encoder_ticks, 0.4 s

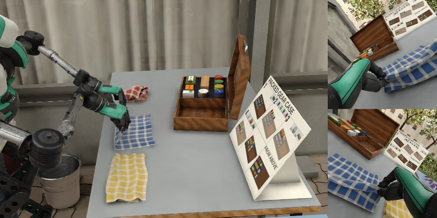R joints 77 24 -82 110 26 -84 86, 512 48 912, 17 13 -98, 98 0 17, 0, tips 14 37 126, 23 48 125, 7 48 126, -10 43 56, -22 42 51. L joints 53 86 -71 129 11 -39 87, 494 280 875, 35 -13 -93, -94 -5 -35, 0, tips 14 -39 125, 25 -48 125, 6 -49 125, -10 -43 56, -22 -42 51. Torso joints 235. Base. Camera 621 -1340 1702, 4 89 -46, 100 -6 -3
2923,2321,1119,3298,2343,1097,3023,0,14,37,126,23,48,125,7,48,126,-10,43,56,-22,42,51,2652,3032,1243,3512,2175,1607,3043,0,14,-39,125,25,-48,125,6,-49,125,-10,-43,56,-22,-42,51,235,0,0,2048

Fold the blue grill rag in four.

2918,2315,1117,3266,2329,1122,3017,0,17,57,119,21,40,122,6,40,122,-10,43,56,-21,42,51,2632,3020,1239,3502,2066,1607,3126,1,17,-56,119,22,-40,122,5,-42,122,-10,-44,56,-21,-42,51,235,0,0,2048
